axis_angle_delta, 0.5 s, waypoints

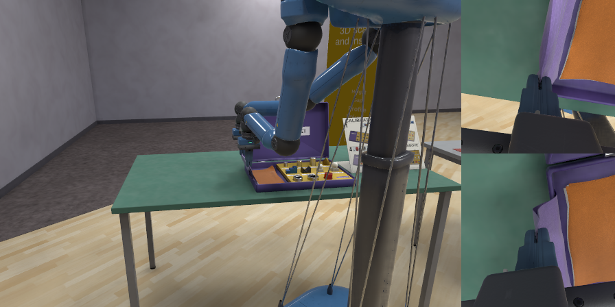R 615 14 122, 0 0 -100, -50 -86 0, 2. L 455 106 121, 0 0 -100, -50 -87 0, 2. Base. Camera -618 1033 594, 76 -58 -29, -61 -79 -1

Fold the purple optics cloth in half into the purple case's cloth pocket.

right position: -1.8 -3.3 -1.5; rotation: 0.98 -0.21 0.00 1.3; gripper: 0.3
left position: -1.8 -3.2 -1.5; rotation: 0.85 -0.46 -0.27 1.6; gripper: 0.4
base: 0.0 0.0 0.0
